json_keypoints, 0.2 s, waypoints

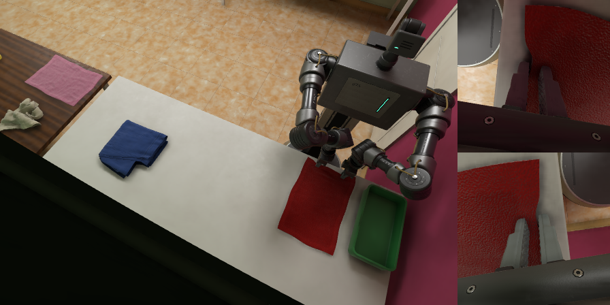R 307 -31 15, 9 0 -100, -100 0 -9, 13. L 313 111 15, 9 0 -100, 100 0 9, 13. Base. Camera 1048 -227 1272, -41 -20 -89, -45 90 1
{"right": {"points": [296.4, -31.1, 134.0, 324.2, -30.7, 16.1, 290.8, -30.7, 13.0]}, "left": {"points": [301.7, 111.1, 134.1, 329.1, 111.0, 16.1, 296.0, 111.0, 13.1]}, "base": [0.0, 0.0, 0.000]}

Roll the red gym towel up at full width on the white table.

{"right": {"points": [298.0, -30.9, 131.9, 323.9, -30.7, 13.7, 293.3, -30.7, 11.0]}, "left": {"points": [302.8, 111.2, 131.9, 326.8, 111.0, 13.6, 300.6, 111.0, 11.3]}, "base": [0.1, 0.0, 0.000]}
